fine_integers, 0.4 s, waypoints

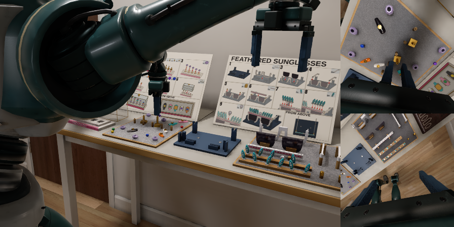R 489 -257 297, 0 0 -100, 0 -100 0, 110. L 491 230 69, 0 0 -100, 70 71 0, 21. Base. Camera -120 -647 376, 58 76 -28, 79 -61 1
48933,-25721,29677,-31415,0,1,11000,49146,22993,6947,-11907,-29026,-18,2051,0,0,0

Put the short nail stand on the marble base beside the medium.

48925,-25724,29673,-31416,-3,5,11000,49157,22989,3468,-11854,-29050,-12,2051,-3,7,1
